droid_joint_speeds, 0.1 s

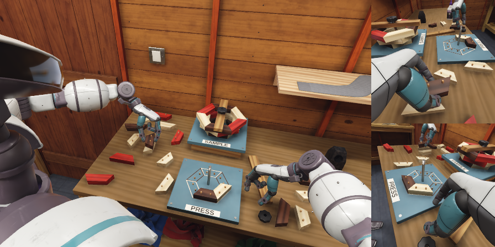R joints 82 55 -87 88 123 -64 -43, 624 -231 82, -36 13 -92, 34 94 0, 32, tips 22 22 153, 21 94 155, 9 55 93. L joints 61 64 -62 94 114 -62 -27, 598 301 90, -35 -28 -89, -64 76 1, 19, tips 22 -30 153, 23 -84 154, 9 -55 79. Torso joints 558. Base. Camera 3 -376 839, 63 49 -60, 62 -78 1

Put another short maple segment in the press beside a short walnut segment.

[0.05, -0.22, 0.04, -0.58, 0.08, -0.68, -0.85, 0.73, 0.000, 0.000, 0.000, 0.000, 0.000, 0.000, 0.000, 0.000, 0.000, 0.11, -0.24, -0.12, 0.20, -0.38, 0.27, 0.63, 0.97, 0.000, 0.000, 0.000, 0.000, 0.000, 0.000, 0.000, 0.000, 0.000, -0.001, 0.000, 0.000, 0.00]
